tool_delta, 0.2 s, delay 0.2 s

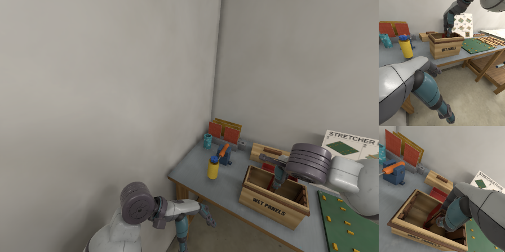R 360 484 373, 1 100 2, 59 -2 81, 6, tips 22 39 153, 24 74 155, 9 56 78. L 31 548 203, 38 82 -42, -67 -7 -74, 119, tips 21 14 152, 30 -130 154, 6 -130 154. Base. Camera 645, 0 51 86, 100 0 0

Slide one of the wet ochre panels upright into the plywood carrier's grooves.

R500500500500500500508t500495500i499507500m500499508 L500500500500500500500 B500500500
